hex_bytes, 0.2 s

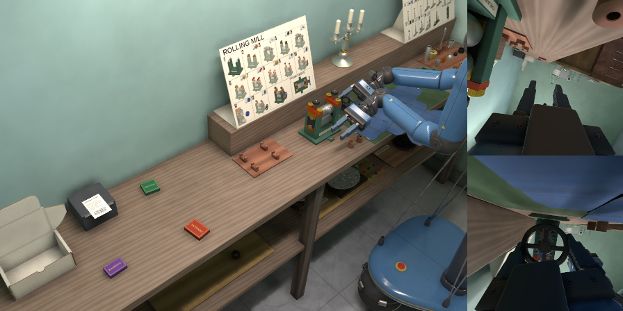R 480 1157 1608, -79 31 -53, 61 30 -73, 80. L 398 1112 1373, -77 29 -57, 63 17 -76, 36. Base. Camera 1224, 1 67 74, 100 -1 0

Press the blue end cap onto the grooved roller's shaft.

7FF8078747EE7A687040C8008008008008008009F1800800800
